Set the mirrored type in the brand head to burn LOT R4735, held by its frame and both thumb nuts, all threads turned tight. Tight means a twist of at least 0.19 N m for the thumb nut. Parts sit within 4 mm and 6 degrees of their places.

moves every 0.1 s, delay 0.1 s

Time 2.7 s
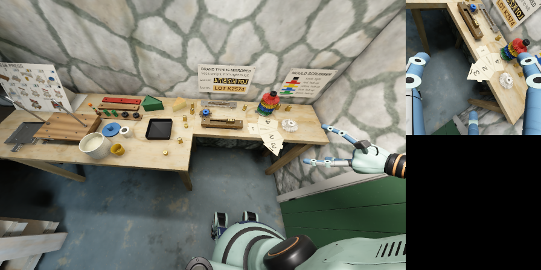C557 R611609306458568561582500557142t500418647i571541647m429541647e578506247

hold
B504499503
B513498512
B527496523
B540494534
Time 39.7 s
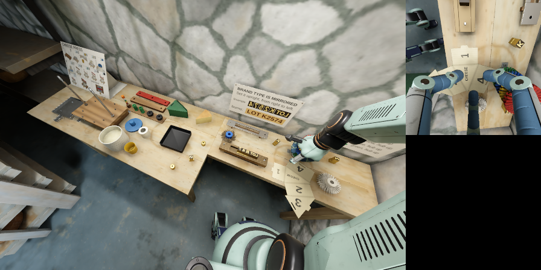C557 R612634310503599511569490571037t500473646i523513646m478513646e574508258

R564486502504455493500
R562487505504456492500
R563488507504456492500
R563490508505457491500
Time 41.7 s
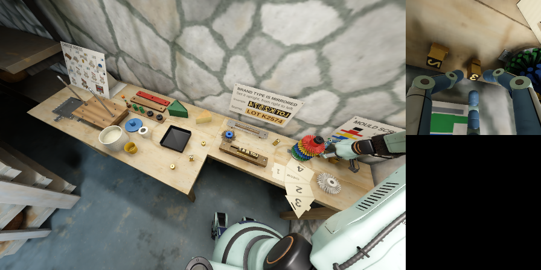C557 R668664330499595533414482548037t500473646i523513646m478513646e617544277

R500512504t500504500i497498500m504497500
R500508503
R500505502t500504500m504498500
Rt500504500i497498500m504498500
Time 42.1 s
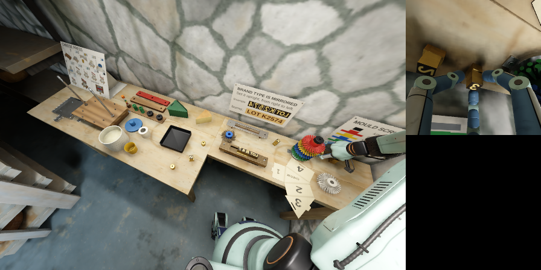C557 R668669332498594533413482546030t500477646i520512646m481511647e618547279

R500501500t500504500i497498500m504498500
Rt500504500i499500500m504498500
Rt500504500i501501500m501500500
Rt500504500m500500499
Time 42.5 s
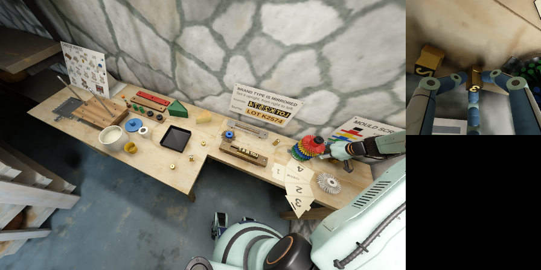C557 R668669332498594533413482546024t500482646i519511646m483510647e618547279

Rt500504500
Rt500504500
Rt500503499i495497498m507496498
Rt500505497i490494496m511494496
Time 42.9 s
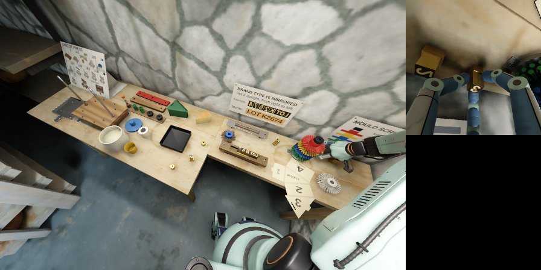C557 R668669332498594533413482546023t500486646i520512646m483510646e618547279

R499499500t500505497i490494496m511494495
R500497499t500506496i489494495m512494494
R500488496t500508495i487494494m513494493
R500476492499502501500t500507496i487495494
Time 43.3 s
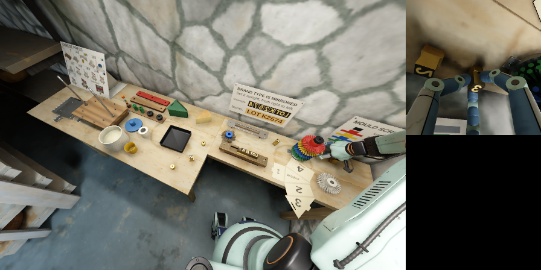C557 R668668331498595533413482546017t500488645i519509646m486507646e617546278

R501463488498508502500i486495493m513494493
R501453484497514504500
R498445481496519506500t500508496i484494492m515494492
R494444479495523506500t500509495i482493491m517493490
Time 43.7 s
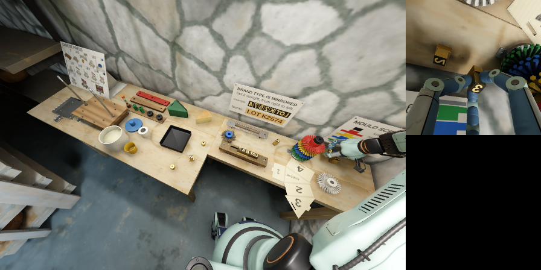C557 R668651326499595530421481558016t500488644i518509645m486506645e611533272

R481450476494527507500t500510495i481492491m518492490
R467459475493529507500m518493490
R455475477493531507500
R446490480493533507500i481493490
